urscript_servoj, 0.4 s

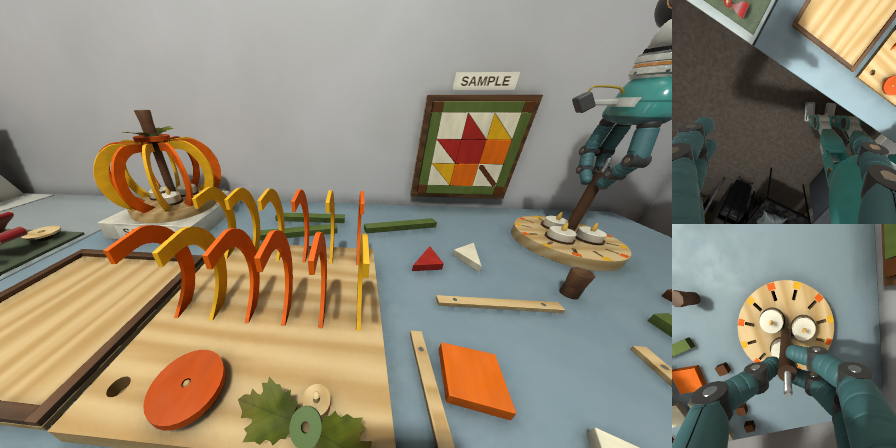R joints 24 109 -35 87 111 -70 34, 337 -616 118, -1 0 -100, 74 -67 -1, 3, tips 0 -11 144, 12 10 145, -12 8 145. L joints 107 110 -70 124 -61 101 -49, 299 371 316, 0 0 -100, 0 -100 0, 126, tips 0 75 145, 12 -74 147, -12 -74 147. Torso joints 475. Base. Head -25 29. Camera 190 -38 234, 79 -37 -48, -43 -90 0
servoj([0.4105, 1.9060, -0.6165, 1.5176, 1.9399, -1.2294, 0.5935]) # right
rq_move(249) # right
set_thumb([0.000, -0.011, 0.144]) # right
set_index([0.012, 0.010, 0.145]) # right
set_middle([-0.012, 0.008, 0.145]) # right
servoj([1.8668, 1.9239, -1.2258, 2.1616, -1.0630, 1.7688, -0.8552]) # left
rq_move(0) # left
set_thumb([0.000, 0.075, 0.145]) # left
set_index([0.012, -0.074, 0.147]) # left
set_middle([-0.012, -0.074, 0.147]) # left
set_torso([0.475])
set_base([0.000, 0.000, 0.0000])
set_head([-0.4408, 0.4989])

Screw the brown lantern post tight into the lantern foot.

servoj([0.4087, 1.9009, -0.6178, 1.5174, 1.9379, -1.2175, 1.2998]) # right
rq_move(255) # right
set_thumb([0.000, 0.003, 0.137]) # right
set_index([0.012, -0.002, 0.141]) # right
set_middle([-0.012, 0.000, 0.142]) # right
servoj([1.8676, 1.9210, -1.2251, 2.1608, -1.0629, 1.7698, -0.8527]) # left
set_base([0.000, 0.000, -0.0001])
